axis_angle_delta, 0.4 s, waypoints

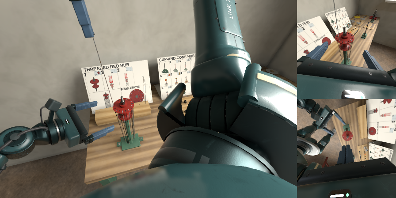R 395 -267 566, -2 -3 -100, 74 -68 1, 1. L 373 -209 314, -17 -92 -34, -94 25 -21, 110. Base. Head -55 43. Camera 76 -68 659, 42 -60 -68, -82 -57 0

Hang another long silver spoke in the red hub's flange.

right position: 0.0 0.2 -0.7; rotation: 0.11 0.22 -0.97 0.5; gripper: 0.0
base: 0.0 0.0 0.0
head: 0.1 0.0
